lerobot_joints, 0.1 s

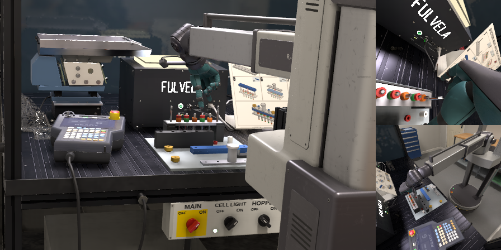R joints -10 87 310 -38 -71 42, 897 37 134, -16 -27 -95, 86 -51 -1, 63, tips 18 -9 122, 16 102 119, 6 36 87, -9 31 78, -18 32 70. Torso joints 673. Base. Camera -886 638 509, 93 -29 -23, -28 -96 6
{"j1.pos": -9.8, "j2.pos": 86.9, "j3.pos": 310.4, "j4.pos": -37.9, "j5.pos": -70.5, "j6.pos": 41.9, "grip.pos": 68, "thumb_x.pos": 17.7, "thumb_y.pos": -8.8, "thumb_z.pos": 121.9, "index_x.pos": 15.7, "index_y.pos": 102.0, "index_z.pos": 119.0, "middle_x.pos": 6.2, "middle_y.pos": 36.3, "middle_z.pos": 86.9, "ring_x.pos": -8.9, "ring_y.pos": 31.2, "ring_z.pos": 78.1, "little_x.pos": -18.3, "little_y.pos": 32.0, "little_z.pos": 69.9, "t1.pos": 672.7, "forward.pos": 0.0, "left.pos": 0.0, "turn_left.pos": 0.0}

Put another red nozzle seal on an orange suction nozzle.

{"j1.pos": -9.7, "j2.pos": 87.0, "j3.pos": 309.3, "j4.pos": -37.4, "j5.pos": -70.4, "j6.pos": 41.2, "grip.pos": 70, "thumb_x.pos": 15.6, "thumb_y.pos": -9.9, "thumb_z.pos": 122.0, "index_x.pos": 15.7, "index_y.pos": 103.2, "index_z.pos": 118.3, "middle_x.pos": 6.2, "middle_y.pos": 36.4, "middle_z.pos": 87.1, "ring_x.pos": -9.1, "ring_y.pos": 30.9, "ring_z.pos": 76.7, "little_x.pos": -18.0, "little_y.pos": 32.3, "little_z.pos": 70.6, "t1.pos": 672.8, "forward.pos": 0.1, "left.pos": 0.2, "turn_left.pos": 0.0}
